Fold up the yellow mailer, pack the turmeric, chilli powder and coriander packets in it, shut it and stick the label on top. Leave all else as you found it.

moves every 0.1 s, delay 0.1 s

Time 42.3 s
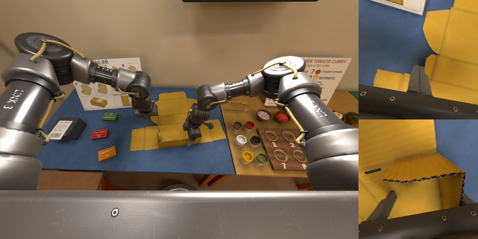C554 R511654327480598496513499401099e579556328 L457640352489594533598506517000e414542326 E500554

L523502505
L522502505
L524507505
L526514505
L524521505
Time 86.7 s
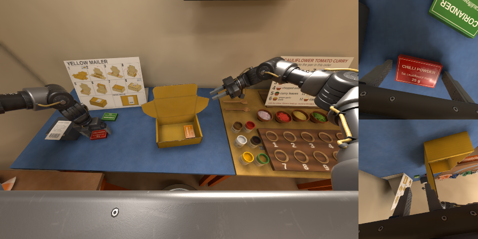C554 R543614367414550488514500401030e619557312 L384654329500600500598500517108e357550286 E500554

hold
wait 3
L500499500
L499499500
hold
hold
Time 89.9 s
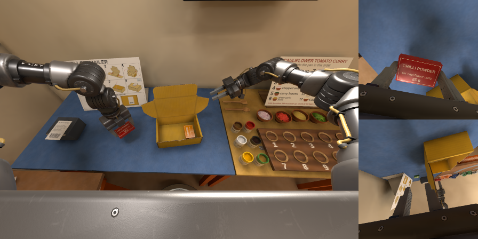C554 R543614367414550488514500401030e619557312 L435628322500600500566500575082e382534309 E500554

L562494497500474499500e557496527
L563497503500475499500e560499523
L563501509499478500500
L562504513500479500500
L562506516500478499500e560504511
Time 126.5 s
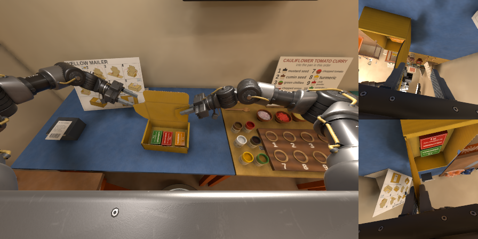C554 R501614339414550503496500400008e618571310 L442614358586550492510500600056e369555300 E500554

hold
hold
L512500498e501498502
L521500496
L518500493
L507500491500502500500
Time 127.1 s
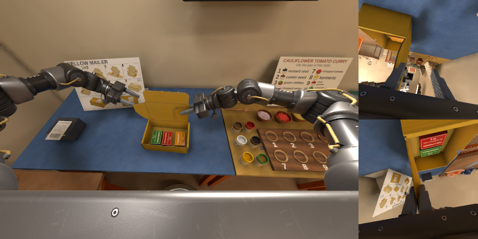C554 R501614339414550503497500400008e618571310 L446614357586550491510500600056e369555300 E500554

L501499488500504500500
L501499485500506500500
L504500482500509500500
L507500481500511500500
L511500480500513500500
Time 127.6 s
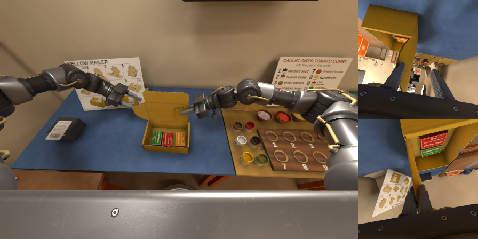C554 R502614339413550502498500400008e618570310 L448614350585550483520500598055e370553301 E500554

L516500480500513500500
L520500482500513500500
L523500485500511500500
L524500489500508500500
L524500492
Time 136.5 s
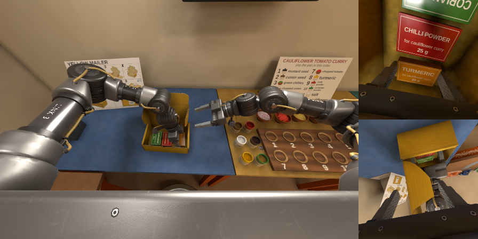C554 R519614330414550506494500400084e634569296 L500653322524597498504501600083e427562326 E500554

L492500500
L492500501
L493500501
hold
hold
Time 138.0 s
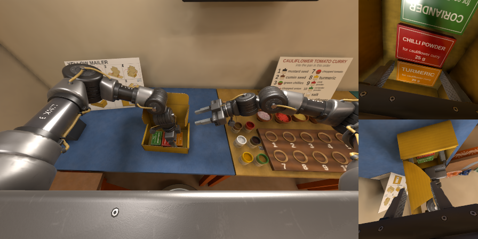C554 R519614331414550506494500400046e634569296 L496654322524597499504500600099e424561326 E500554

R500499499500500500462
hold
hold
hold
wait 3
R499500500 L500498499
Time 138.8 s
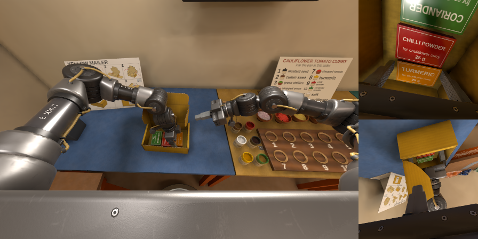C554 R519614330414550506494500400000e634569296 L496654322524597499504500600099e424561326 E500554

L500494499
L500480500
R500500500 L499459500
L496446497e490459501
L490445493499501498500e481457498
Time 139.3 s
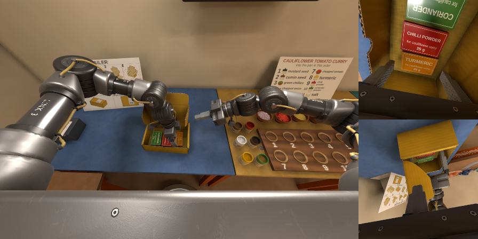C554 R519614330414550506494500400000e634569296 L496642322524597499504500600099e423555326 E500554

L479455485499501495500e466469492
L466469475499501492500
L456481468499501490500
L452484469499502489500
L448488473499502489500
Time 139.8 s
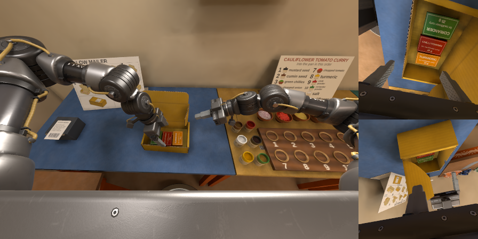C554 R519612330414550506494500400000e634568296 L481622311536593498505500600099e402541321 E500554

L445491481499501490500
L443493490499500491500e422509438
L441494498499501491500e430507430
L446495510502506491500e445505436
L452497526508514492500e464502452
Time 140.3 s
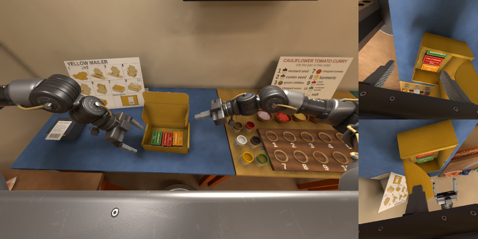C554 R519613331414550506494500400000e634568297 L453619305551586497508499600099e363547293 E500554

L461497541513520494500
L470497551515523495500
R505489501499500495500 L481498556514524496500
R511467500499500486500 L492499559511522498500
R512448502499500479500 L506502557509522499500
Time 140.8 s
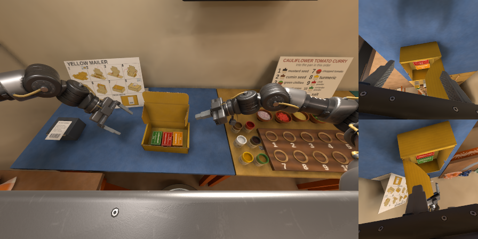C554 R521608330418557505494500400000e633562298 L436617331558581494544475586099e357547287 E500554

R508442504498500476500e478428526 L518507552509522500500e543491552
R496445507498500475500e461424532 L529513542510526500500e551493551
R482449512498500476500e442423534 L536518531512531500500
R470454514498500476500e426428533 L542523524513535500500
R463459516498500476500e416433526 L544525521514536499500
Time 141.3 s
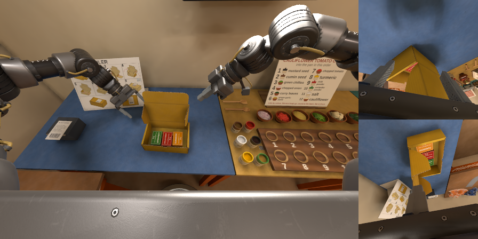C554 R518583334444583504494500400000e619533310 L448623350554582482575463554099e377544307 E500554

R455470514498500478500e408443519 L546526516513534499500
R449489511499500482500e407453509 L544526509510528500500
R444505509499500484500e406469504 L543526496507518500500
R443512509500500485500e404479497 L544527482504508500500
R453511506500500488500e421485492 L535522478
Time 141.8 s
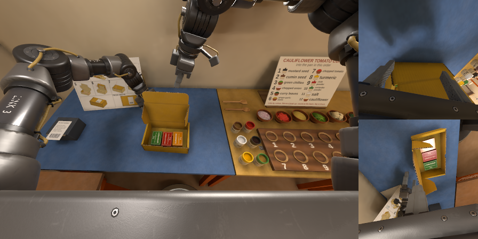C554 R494576340475597501494499400000e574506318 L470636354544585472590456507099e407547323 E500554

R475506503e460492493 L517511488
L505501497
hold
hold
R499500500
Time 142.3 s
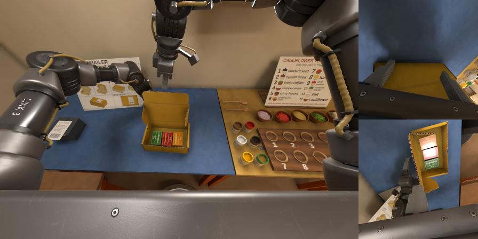C554 R485578342483598501494500400000e554503315 L477641350544586473590456506099e409552324 E500554

hold
R498500499 L498500499
L498500499
hold
hold
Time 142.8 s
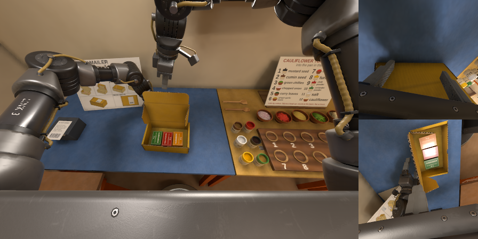C554 R485578342483598501494500400000e554503316 L477641350544586473590456507099e409552324 E500554

hold
hold
R499507500500501500500 L500500500
R499513500499501500500
R500513500499501500500
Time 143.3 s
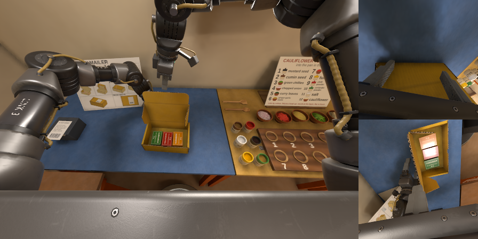C554 R485580342483598501493500400000e554503316 L477641350544586473590456507099e409551324 E500554

R500509499
R500504492503501500500
R499503484505501499500
R498506477508501499500
R498509474510502499500
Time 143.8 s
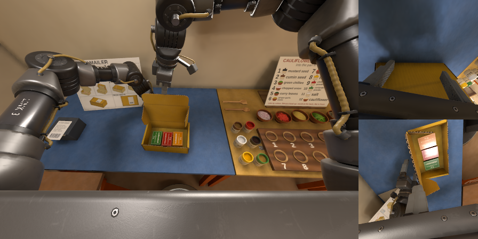C554 R484583338483598506491504400000e555505317 L476641350544586473590456507099e409552324 E500554

R498515472511502499500
R498521473511502499500e488498497 L501501500500501502500
R498528476511501499500e480503498 L507503498500504512500
R498535482510501499500 L515505496501507522500
R499539490507501499500 L518505496502508526500
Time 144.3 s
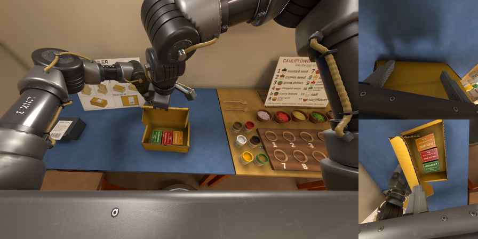C554 R484590324485596526488524404000e552503316 L479641349534590472594466503099e414550326 E500554

R501537496505501499500 L514504495502507523500
R501525498 L507501497501504515500
L502500498
hold
hold
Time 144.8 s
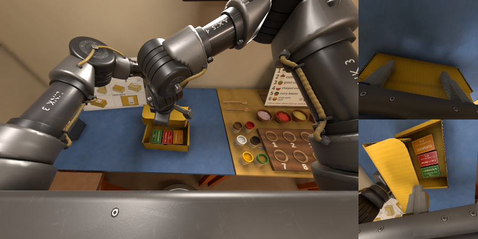C554 R483602322486594531488530405000e544510318 L483643347506596472600492495099e439545328 E500554

hold
hold
hold
L502500500
hold
L502501500
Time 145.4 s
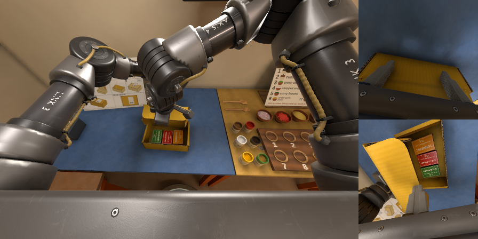C554 R483602322486594531488530405000e544510317 L483643347506596472600492495099e439545328 E500554

hold
hold
hold
R500502501500500500513
R500504501 L499500500
R499510499
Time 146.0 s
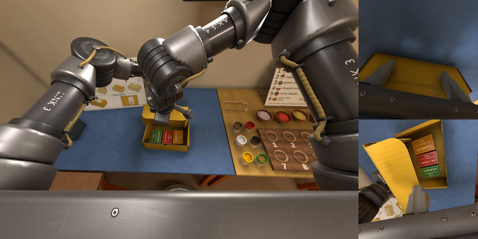C554 R483602322486594531488530405000e544511318 L484643347506596472600492495099e440545328 E500554

R498515495 L499500499501500500500
R497519487 L500504500504500500500
R497521481 L500508500508500501500
R497523479 L500512500511501502500
R498524480e482513499 L500512500512501503500
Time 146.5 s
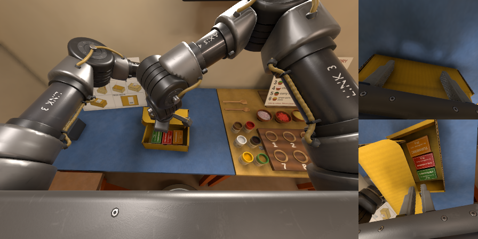C554 R482609317487594532488530405014e540515318 L483645347506597477600493495099e437545328 E500554

R498526482 L500510500512501504500
R499528484498499501500 L500508500512500504500
R499529487495499501500 L500508501512500502500
R500528490493499501500 L500508503510500500500
R500526492493499500500 L500508504509500500500
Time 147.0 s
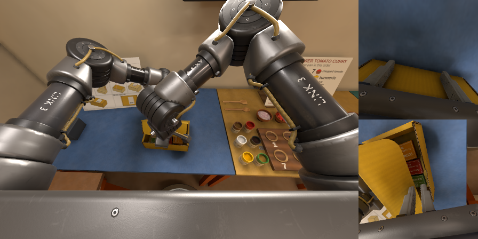C554 R482622309485595529488527405013e533524319 L484649347500600498600500493099e437546328 E500554

R500523493493499500500 L500507505510500499500
R500520494494499500500 L501504505511500499500
R500517496495499501500 L500503506512500499500
R500510498 L500502507513500499500
R500503499499500500500 L500502507513500499500
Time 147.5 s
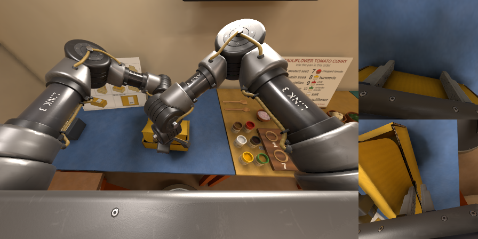C554 R482633304484597518490516402013e536536323 L484651350501599516600500493099e435547328 E500554

R500497496499500500500 L500502507513500499500
R499491490498500500500 L500503508514500499500
R499479486496499500500e501481497 L500501509515500499500e503502501
R502468486494499500500e509473498 L501500510517501499500e505502500
R518472495493499501500e532479505 L501498508515501499500e503506500
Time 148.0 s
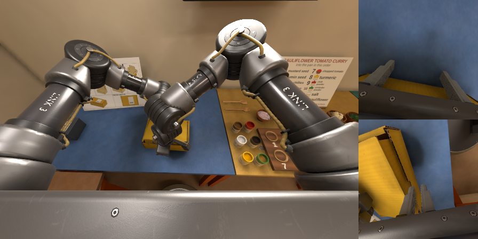C554 R481630300484598514490512401013e536533322 L484651353503593537600500493099e435547328 E500554

R536483505494499502500e553490510 L501499506512500499500e498508500
R547490510494499503500e566497511 L500501504507500499500
R546491510494499503500e566498507
R529495506496499502500
R511498502
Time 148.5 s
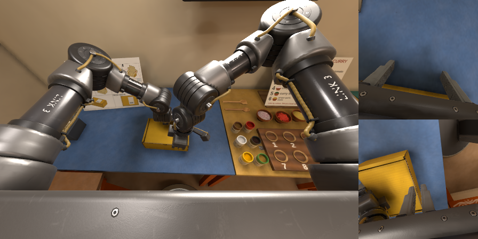C554 R498621302480598503492502400013e561527326 L484649356504586552600500493099e434549328 E500554

R500500500
hold
hold
hold
hold
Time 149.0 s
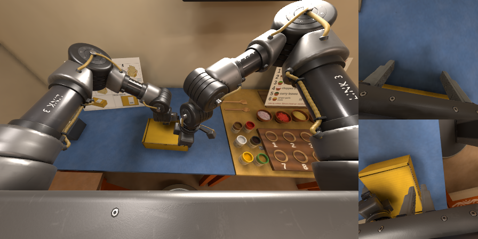C554 R501620302479598502493500400013e565527326 L484650356504586552600499493099e435549328 E500554

R500501502
hold
hold
R500500501
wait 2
R500498500 L500501502
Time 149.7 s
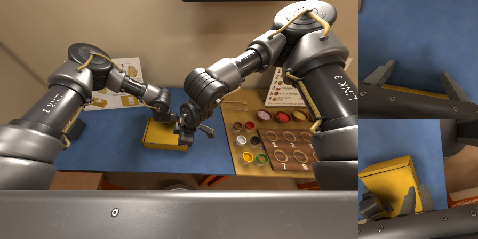C554 R501620303479598502493500400013e565528326 L484649356504586552600499493099e435549328 E500554

R500494500e500494500 L500496502e502497500
R500488501e499487500 L500489502e501490500
R500481500e499481500 L500482501e501482500
R500475499e500476500 L500475499e501477500
R500471499e501473499 L500471499e500473500
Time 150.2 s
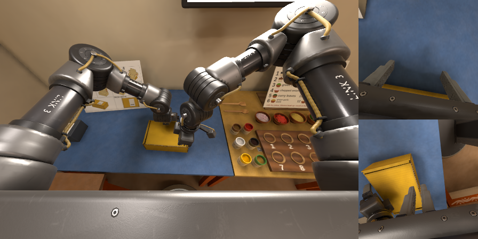C554 R501620303480598502493500400013e565528326 L484650356504585552600500493099e435550327 E500554

R500473500e500474499 L500473500e500474500
R500476500e500476500 L500476500e500477500
R500478500e499478500 L500478500e500478500
R500476500e500476500 L500476500e500476500
R500477500e499477500 L500476500e501477500
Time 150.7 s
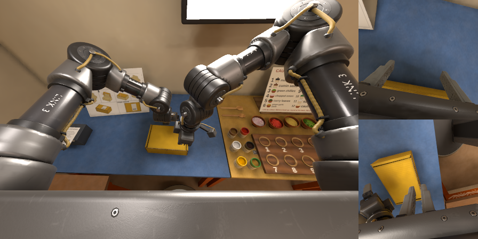C554 R501619303480598502492500400013e566527325 L484649356504585553600500493099e435549327 E500554

R500477500e500477500 L500476500e501477500
R500478500e499478500 L500478500e501478500
R500477500e500478500 L500478500e500478500
R500478500e499478500 L500478500e500478500
R500478500e499477500 L500477500e500478500
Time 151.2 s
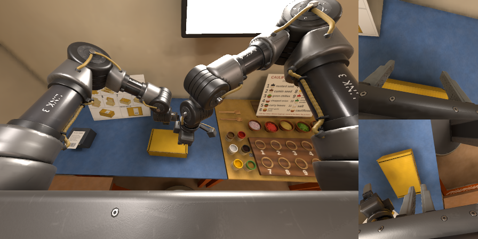C554 R501618303479598502493500400013e566527325 L484648356504585553600500493099e435549328 E500554

R500481499e499480501 L500480500e501480500
R500485499e499485501 L500486500e501485500
R500492500 L500493499
hold
hold
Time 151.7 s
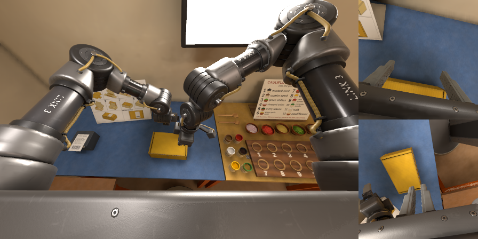C554 R501620303480598502493500400013e565527326 L484650356504585553600500493099e435549328 E500554

hold
hold
R505517510500500500523 L479505488493493487460
R510535522 L458511477486487474460
R511544529 L445514472483483467460
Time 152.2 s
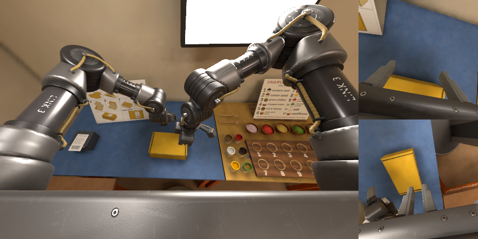C554 R502624306479598502493500400024e565529327 L478651353510587548599488500088e428550328 E500554

R508543529 L445513473483483465460e382525453
R511544528 L447511472483483465471
R515543527501499500500 L450507473485483466500
R516543527 L449505475490482472500
R514540526e509525498 L444503480496480479500
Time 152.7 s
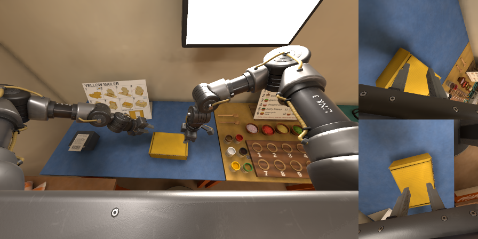C554 R509647320480598501493500400036e576549328 L453657339549581533572441537038e374563304 E500554

R507525517 L441502484501478486500
R502509507 L437502486504476490500e462504439
L435501485505476493500e468504437
L436499484505477494500
L437500482506481495500
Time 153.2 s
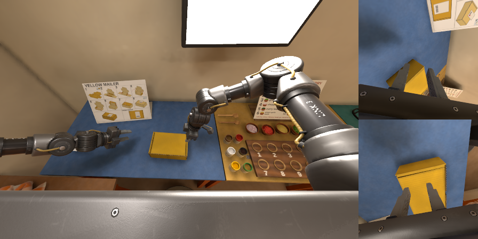C554 R511656326480598501494500400036e579557327 L422658331547569555539427557038e351568270 E500554

L439500482508486495500
L439500482508491496500
L438500480508493497500
L439500479508494497500
L440500478508495497500
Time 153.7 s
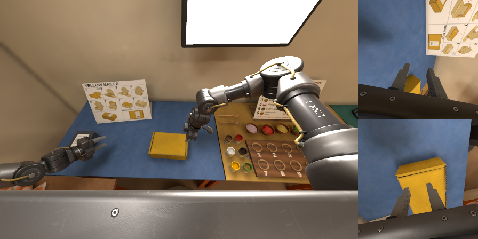C554 R511656326480598502493500400036e578557327 L390658320539557572522418553038e343564247 E500554

L440500478508495497500
L440500479508494497500
L440500480509493496500
L440500480509492495500
L447503481508492495500
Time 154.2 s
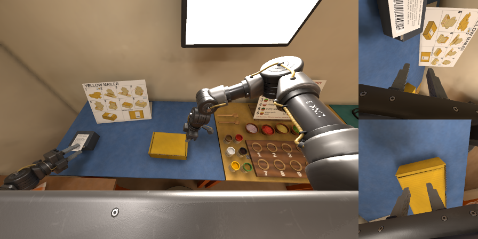C554 R511656326480598502493500400036e578556327 L358658309534543583511410542038e342566241 E500554

L453506484507493495500
L464513489506494495500
L480524495e520555490
L492535500e526559486
L495535502e530559484
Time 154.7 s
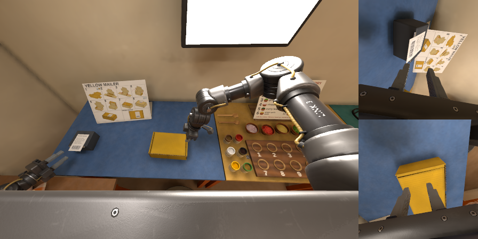C554 R511656326480598502493500400036e578557327 L340665303530534589502406535038e349588239 E500554

L497523500
hold
hold
hold
L499501501
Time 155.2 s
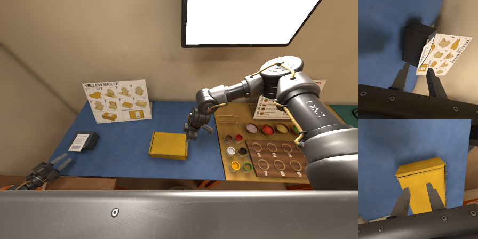C554 R511656326480598502493500400036e578556327 L339672303529534590502406534038e357603235 E500554

hold
L501503511
L503507528500499499500e507509511
L503508535e507510513
L501504528e503504511
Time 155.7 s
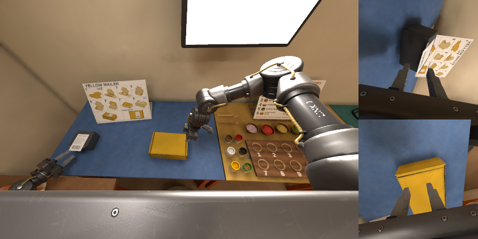C554 R511656326480598502493500400036e578557327 L339675310529533590500406534038e359605237 E500554

L500501516500500500500e500500506
Le499499501
hold
hold
hold
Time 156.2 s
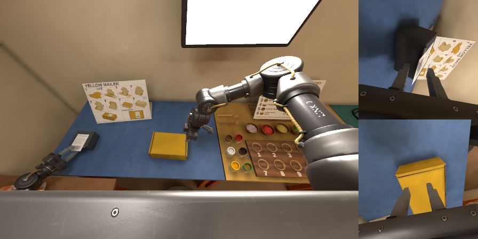C554 R511656326480598502493500400036e578557327 L339675316529533590500406534038e360606240 E500554

R494502503499500497500 L500498501500500500462
R488503505499500495500 L500495500
R483504506500500493500 L499495500
R483504506500500492500
R484504506500500492500 L500499500
